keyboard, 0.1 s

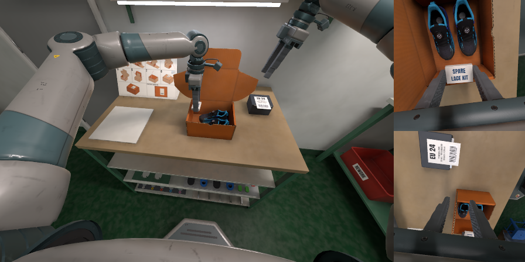R 306 266 575, -26 97 0, -14 -4 -99, 44. L -1 403 522, 0 100 0, -12 0 -99, 59. Base. Head 6 49. Camera 547, 0 75 66, 100 0 0

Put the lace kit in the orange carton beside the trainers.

L> a1 f20 w1 x10
